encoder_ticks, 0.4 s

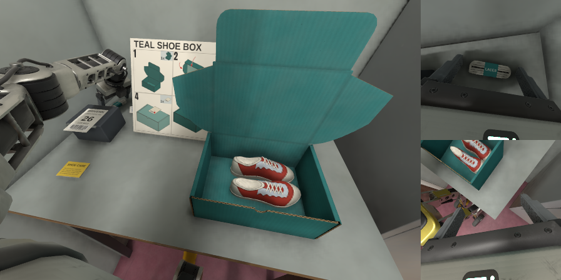R joints -6 72 54 136 -61 103 -6, 268 -288 1053, 31 44 -84, 82 -58 0, 110. L joints 84 43 -96 32 -114 69 72, 580 592 845, 13 50 -86, 97 -25 0, 104. Torso joints 342. Base. Head 17 45. Camera 118 24 1218, 68 21 -71, 29 -96 0
1982,2864,2660,3597,1353,3216,1979,110,3001,2541,953,2415,756,2831,2870,104,342,0,0,2048,2241,2560

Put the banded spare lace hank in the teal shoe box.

1981,2865,2659,3596,1353,3215,1979,110,2988,2531,955,2398,759,2819,2867,70,342,0,0,2048,2242,2560
